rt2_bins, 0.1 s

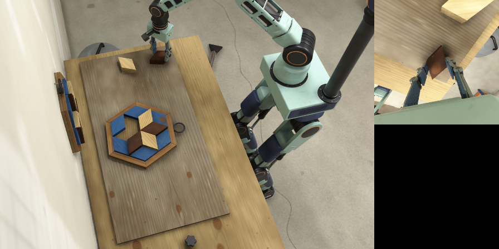R 468 -334 55, 0 -1 -100, 69 -73 0, 54. Base. Camera 753 865 1509, -18 -48 -86, -96 27 5

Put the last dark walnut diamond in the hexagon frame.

0 129 129 136 128 128 126 174 128 128 128
